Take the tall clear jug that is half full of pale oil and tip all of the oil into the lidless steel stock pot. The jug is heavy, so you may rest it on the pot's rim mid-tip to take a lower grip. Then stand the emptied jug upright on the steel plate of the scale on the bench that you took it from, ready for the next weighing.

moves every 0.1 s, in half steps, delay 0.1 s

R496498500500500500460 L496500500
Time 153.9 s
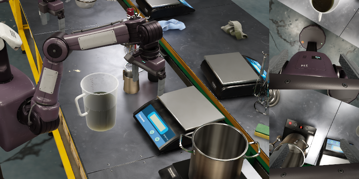C536 R516720556500600500430500571110e436691576 L421708642500600500571500429110e343689660

R495498498497502501460
R492498494495502502460
R486500487491504505500 L496498500
R479502478486506511500
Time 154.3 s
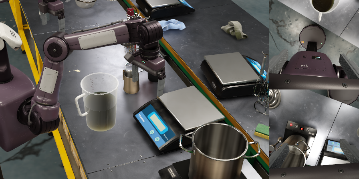C536 R515720555498600497430501572103e436691577 L421708642500600500571500429110e343689660

R472502470480510515460
R464502467475514517460
R457500468472514518463
R453498468471514520500
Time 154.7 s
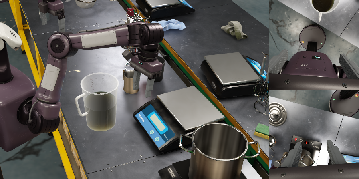C536 R509721549486597482437505577045e438694586 L421708642500600500571500429110e343689660

R448496470473514521500
R446496474473514521500
R442494478473514521500
R437490485473514521500
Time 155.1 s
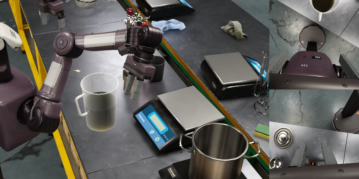C536 R498720542468588465444512582030e442702599 L421708642500600500571500429110e343689660

R434488490473514521500e511556560
R430488495473516521500e513562558
R425488502472516523500e522580560
R424486508474514524500e529596557
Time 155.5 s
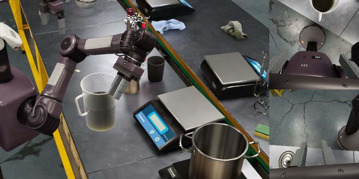C536 R484718541450573453451521585030e444714612 L421708642500600500571500429110e343689660

R423486516474514524500
R420486523474516524500
R418486531476516524500
R419488539476516524500e547642512
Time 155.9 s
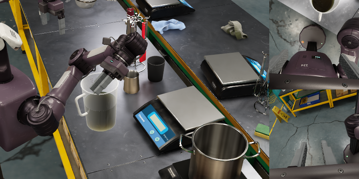C536 R467715545433553447456529585030e450736623 L421708642500600500571500429110e343690660

R422492548478516525500
R425494554477516527500
R431498561477516527500
R437504568478516525500
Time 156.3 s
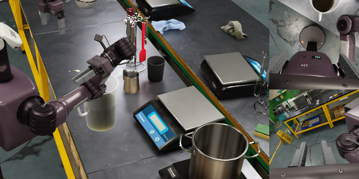C536 R450714556420529448459536584030e460768622 L421708642500600500571500429110e343689660

R443510573476518524500
R452518577476518524500
R463526582477518523500
R472532584475520522500
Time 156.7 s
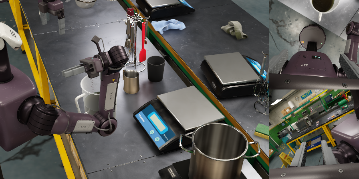C536 R439718573411505455461544581030e472797598 L421708642500600500571500429110e343689660

R480542585473520521500
R489550585474520519500
R498558582474522515500
R504564580474522515500
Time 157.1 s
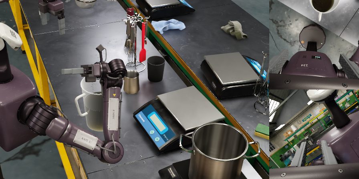C536 R436728592407482469464554576030e480804562 L421708641500600500571500429110e343689660

R510568577473522512500
R514574572472522509500
R516578566473522508500
R518580563473524508500
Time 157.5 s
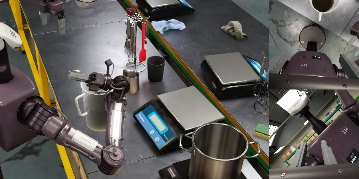C536 R439744608406469489470566569030e482793539 L421708642500600500571500429110e343689660

R520582559472524505500
R518582552471524502500
R518584548471526500500
R517584545474526499500
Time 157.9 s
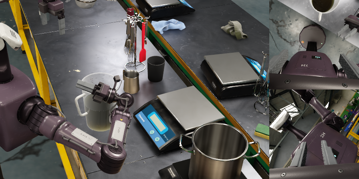C536 R445762621407465514479579557030e483780529 L421708642500600500571500429110e343689660

R514584541474526499500
R513584539473526497500
R511582535474528495500e497476488
R509580530476528496500e500478491
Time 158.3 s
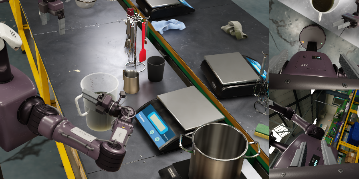C536 R449782630412471538490589544030e482773525 L421708642500600500571500429110e343689660

R506578527476528494500e494490489
R504578526476528494500e495496487
R499578522477528492500
R500576520478528490500
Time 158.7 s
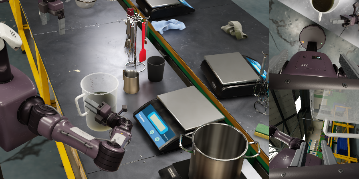C536 R450800636422483560501596528030e481770522 L421708642500600500571500429110e343689660

R497568516480526491500
R494554513482522492500
R494540508487516494500
R496524505493510497500
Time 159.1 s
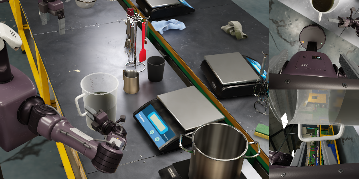C536 R450814639434497575510599513030e480770520 L421708642500600500571500429110e343689660

R497512503496506498500
hold
hold
hold
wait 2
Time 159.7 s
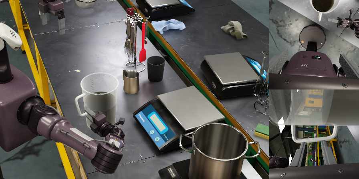C536 R450816639437500577512599510030e480770519 L421708642500600500571500429110e343689660

R496496500
R495496502
hold
R496498500
hold
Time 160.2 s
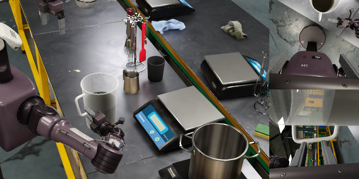C536 R450816640437500577512599510030e480770519 L421708642500600500571500429110e343689660

hold
R497498503
R493498510
R489500519
R486500527
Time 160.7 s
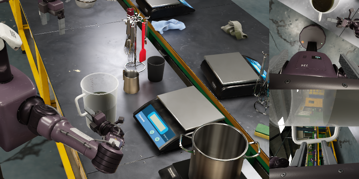C536 R449816641437499577512599510030e480771520 L421708642500600500571500429110e343689660

R481500533
R477498536
R475498537
R476498535501500498500
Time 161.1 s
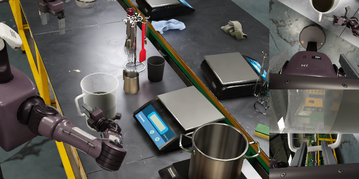C536 R445816649437499577512599510030e483774526 L421708642500600500571500429110e343689660

R475498532
R474500528502502496500
R475500526e510506531
R477498523502500496540
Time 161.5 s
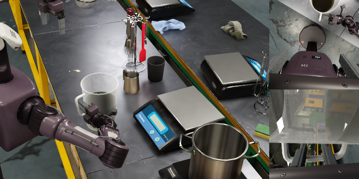C536 R440816656437500578513598511030e485777532 L421708642500600500571500429110e343689660

R484498517
R489500510501500498500
hold
hold
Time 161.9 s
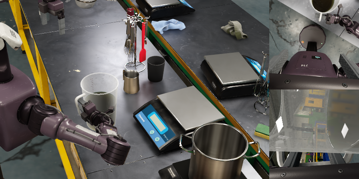C536 R438816659437500577515598512057e487777536 L421708642500600500571500429110e343689660

R498498499
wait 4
R498496499501500498500
R498492499503500497500
R498484499506502492500
R498472499510502487500
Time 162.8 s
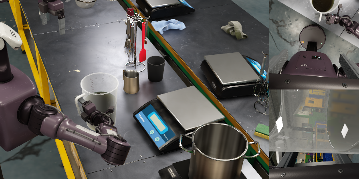C536 R438816659437500578516598512066e487777536 L421708642500600500571500429110e343689660

R498452499512502488500
R502432496512502488500
R514410493516506483500
R528408486517512481500
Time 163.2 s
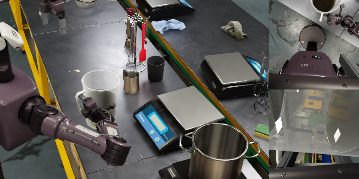C536 R440808658439501579518598513067e486775532 L422708642500600500571500429110e343689660

R551414479514522482500
R574420472512532483500
R587426467511536485500
R589428467513534486500
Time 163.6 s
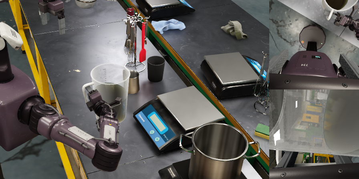C536 R453794653456503590522597508067e479767518 L421708642500600500571500429110e343689660

R589428467513534486500
R589428467510536487500
R589430467508534488500
R592430466508534488500e464492469
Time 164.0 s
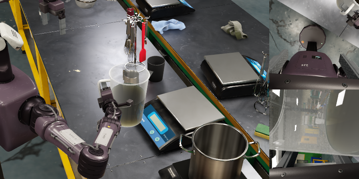C536 R474783645483503599520598501067e468761505 L422708642500600500571500429110e343689660

R594430465509534491500e468500475
R593432463507534494500e473502482
R591434462506532496500
R589434463505532498500
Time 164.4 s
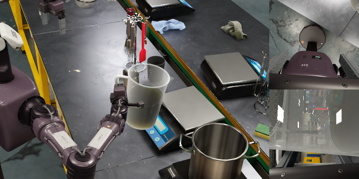C536 R495772637509502600511599497067e459760498 L422708642500600500571500429110e343689660

R584436463504532500500
R577436464506530501500
R575438463507530503500
R574438463507528503500
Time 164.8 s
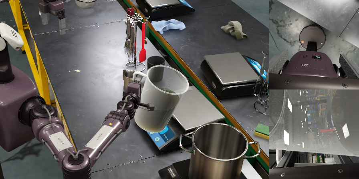C536 R515763629533502594496600499067e455759496 L422708642500600500571500429110e342689660

R570440461508526506500
R565440461510524507500e509508504
R557444464510522507500e512508508
R553446464510522507500e514504508
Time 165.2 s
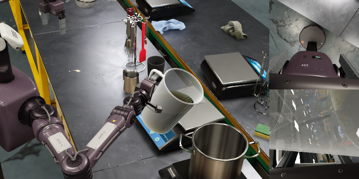C536 R532754620551502586480597510067e455760496 L422708642500600500571500429110e342689660

R540452470508518506500
R529456474505514502500
R523462477504512500500
R514466482504510500500
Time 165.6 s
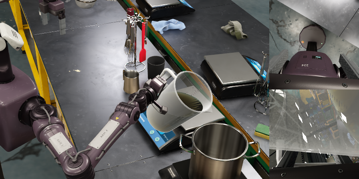C536 R542748614562501579471593521067e456761497 L422708642500600500571500429110e342689660

R508472488
R501474494500502496500
hold
hold
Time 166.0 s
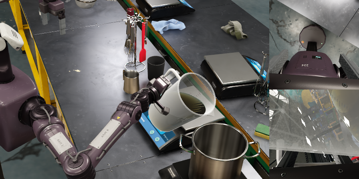C536 R545747611565501576469591525067e457761497 L422708642500600500571500429110e342689660

R493478497498500495500
R495476496501500498500
R499474493503500499500
R500472491504500500500
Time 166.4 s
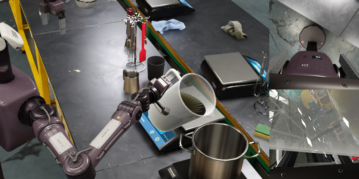C536 R546747611565501576466590527067e457761497 L422708642500600500571500429110e342689660

R503470488507502503500
R506468487508502506500
R505468489506500505500
R505472489506500505500
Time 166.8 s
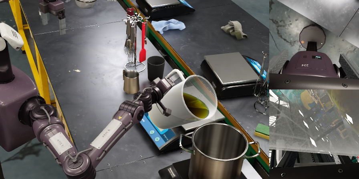C536 R549744608565501576460585534067e457761497 L422708642500600500571500429110e342689660

R502474490506500505500
R500474491505500502500
R499472493504500502500
R498474495504500502500
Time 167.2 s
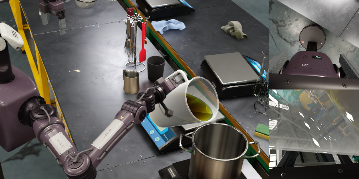C536 R551743606565501576454580538066e457761497 L422708642500600500571500429110e342689660

R496474494504500500500
R496476494504500502500
R496474494505500502500
R495474496505500502500
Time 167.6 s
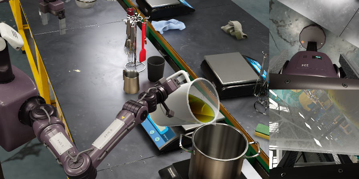C536 R552742605565502576450577541066e458761497 L422708642500600500571500429110e342689660

R498476495504500502500
R496476494504500502500
R496474494505502502500
R496476494505500502500
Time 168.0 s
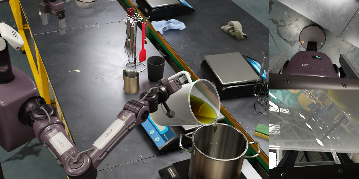C536 R554742604565502576447573544066e458761497 L422708642500600500571500429110e342689660

R496476494504500502500
R498478495504500502500
R498476495505500502500
R498478495505500502500
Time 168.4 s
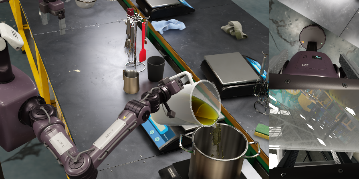C536 R555741603565502576444569546066e458761498 L422708642500600500571500429110e342689660

R496478494505500502500
R497478492505500502500
R499476493505500502500
R499476493505500504500
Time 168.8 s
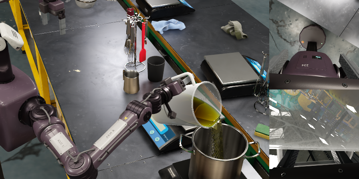C536 R557740602565501576442565549066e458761498 L422708642500600500571500429110e342689660

R498476495505500504500
R498478495505500502500
R498476495505500502500
R499478493505500504500
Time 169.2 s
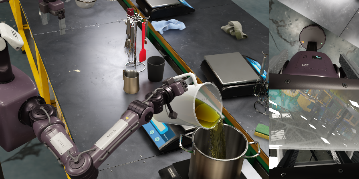C536 R558739601565501576439560551065e459761498 L422708642500600500571500429110e342689660

R499476493505500504500
R499476493505500502500
R497476492507500503500
R499478493506502505500
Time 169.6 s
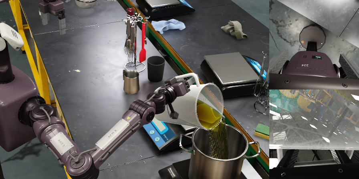C536 R560738599565501576437556553065e459761498 L422708642500600500571500429110e342689660

R499478493505502504500
R501476494505500504500
R501478492506500505500
R500478491507500503500
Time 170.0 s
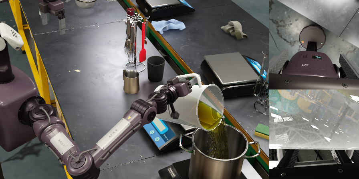C536 R561737598565502576434551555065e460761499 L421708642500600500571500429110e342689660

R500480491505500504500
R501480492506500505500
R501480494506500505500
R501484492506500505500
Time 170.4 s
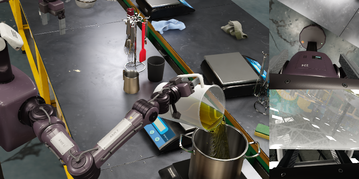C536 R563735596565501576433547557065e461761499 L421708642500600500571500429110e342689660

R501482492506500505500
R501484492506500507500
R501484492506500507500
R501486492505500504500
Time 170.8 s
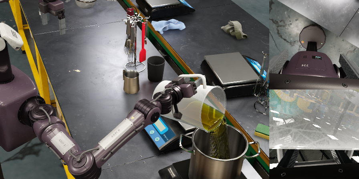C536 R565734594565501576431541559065e461761500 L421708642500600500571500429110e342689660

R502486495505500504500
R503486493506500507500
R503486493506500507500
R504488491506502507500
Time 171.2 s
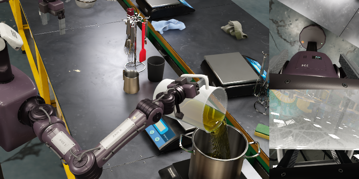C536 R567733592565501576429537560065e462761500 L421708642500600500571500429110e342689660

R504490491506502507500
R504488491508500508500
R505488489508500508500
R508490488508500508500
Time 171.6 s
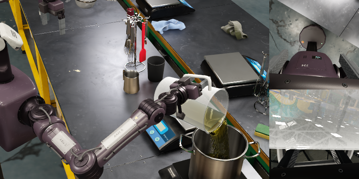C536 R570732590565501576428531562065e463761501 L421708642500600500571500429110e342689660

R508490488508500508500
R510488487509500510500
R513486486509500510500
R514486484509500510500
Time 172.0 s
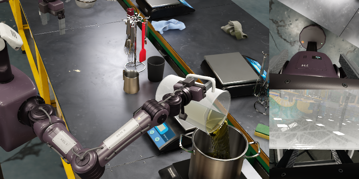C536 R573731587565501576426523563068e464761502 L421708642500600500571500429110e342689660

R517486481510500511500
R521486478511500514500
R522486475512500516500
R525486474514502517500
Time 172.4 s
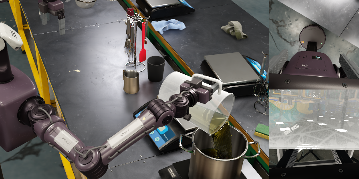C536 R578728583564501576424511564068e467760504 L421708642500600500571500429110e343689660

R528488471515502515500
R530490472515500515500
R530492472514500517500
R527494475512500516500
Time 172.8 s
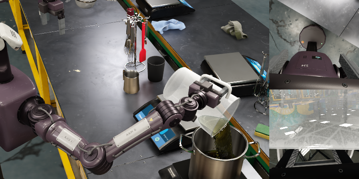C536 R585727576565500576424494564068e471759508 L421708642500600500571500429110e343689660

R521494478510502513500
R514496482509502510500
R509496489508500508500
R504496491505500504500
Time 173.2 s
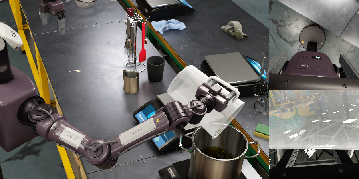C536 R591726572565501576425482564068e475758513 L421708642500600500571500429110e343689660

R500496496503500503500
hold
hold
hold
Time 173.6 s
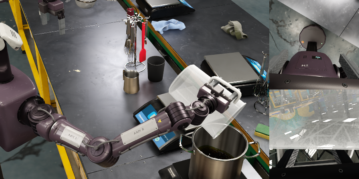C536 R592726571564501576425480563068e477758515 L421708642500600500571500429110e343689660

hold
hold
hold
hold
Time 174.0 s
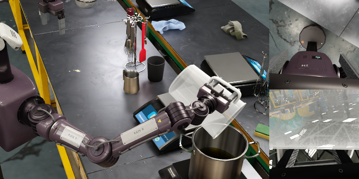C536 R592726571565501576425480563068e477758515 L421708642500600500571500429110e343689660

hold
hold
R489496506499500497500
R482494512496500494500
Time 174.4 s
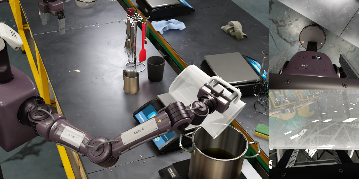C536 R592726571565501576425481564068e477758515 L421708642500600500571500429110e343689660

R471494520492500492500
R458494530490500487500
R445494539485500480500
R438494547481498478500
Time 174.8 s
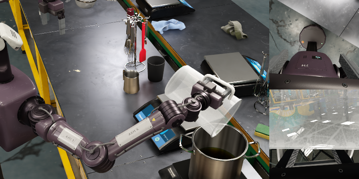C536 R585726577565500576424492565068e473759510 L421708642500600500571500429110e343689660

R436496550480498476500e481508478
R435498552479500473500e483508484
R439496549477500472500e488508488
R445494550476498474500e492502494
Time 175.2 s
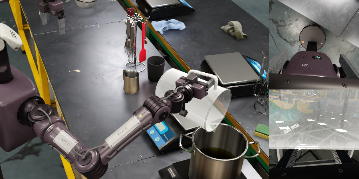C536 R572726588565500576425519564068e467761504 L421708642500600500571500429110e343690660

R455504557478496475500
R468518567478496475500
R479528576479496473500
R485536583479494473500
